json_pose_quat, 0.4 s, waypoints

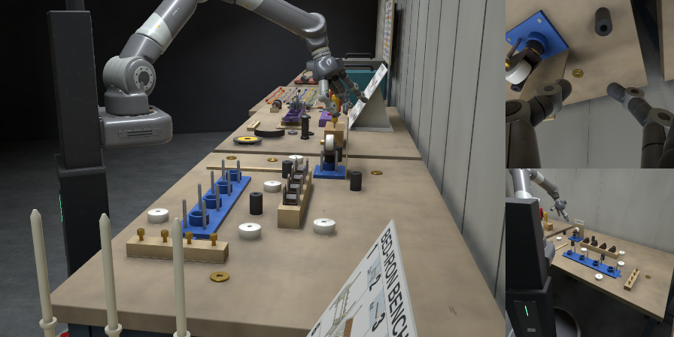R 715 -97 181, 18 -37 -91, 89 45 0, 44, tips 0 -35 176, 30 122 159, 0 32 178, -30 122 159. Base. Camera -207 -1558 443, 37 89 -26, 92 -39 -1
{"arm": {"position": [0.715, -0.097, 0.181], "rotation": [0.177, 0.512, 0.833, -0.112], "gripper": 0.044, "thumb": [0.000, -0.035, 0.176], "index": [0.030, 0.122, 0.159], "middle": [0.000, 0.032, 0.178], "ring": [-0.030, 0.122, 0.159]}, "base": [0.000, 0.000, 0.000]}

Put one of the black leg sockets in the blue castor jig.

{"arm": {"position": [0.725, -0.071, 0.083], "rotation": [0.177, 0.513, 0.833, -0.110], "index": [0.030, 0.126, 0.156], "ring": [-0.030, 0.126, 0.156]}}
